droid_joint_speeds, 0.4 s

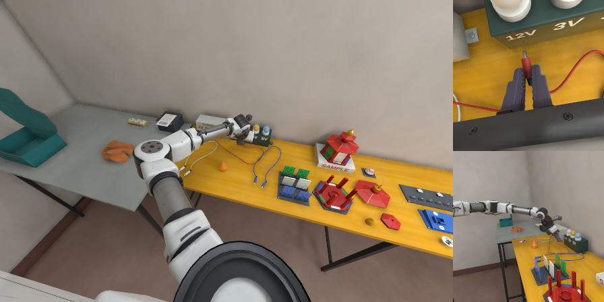R joints -52 88 101 90 -68 -56 137, 892 63 52, 48 -4 -87, -6 -100 1, 10. Torso joints 642. Camera 248 16 654, 67 14 -72, 20 -98 0

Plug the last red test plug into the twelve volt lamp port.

[0.07, -0.04, 0.00, -0.13, -0.05, 0.02, 0.10, 1.00, 0.000]
